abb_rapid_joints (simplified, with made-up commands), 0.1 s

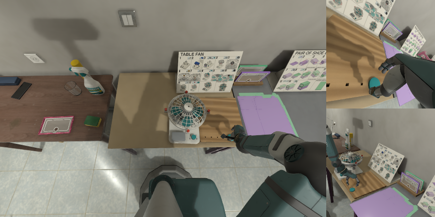R joints -53 54 112 -23 -2, 369 435 66, 1 -1 -100, 58 81 0, 58, tips 15 11 124, 21 84 126, 4 84 125. Torso joints 715. Base. Head 90 65. Camera -59 234 884, 0 42 -91, 100 0 0
MoveAbsJ [-53.1,53.7,111.9,-22.7,-1.6], v10, fine, tool0;
g_MoveTo 58.0;
Set_thumb [15.2,10.8,124.4];
Set_index [20.7,84.0,125.7];
Set_middle [4.2,83.6,125.4];
Set_torso [714.9];
Set_base [0.0,0.0,0.0];
Set_head [89.9,65.0];

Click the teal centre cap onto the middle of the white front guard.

MoveAbsJ [-52.2,54.5,111.9,-23.4,-2.1], v80, fine, tool0;
g_MoveTo 58.9;
Set_thumb [15.2,9.7,124.4];
Set_index [20.7,83.5,125.7];
Set_middle [4.2,84.6,125.4];
Set_base [-0.1,0.0,0.0];
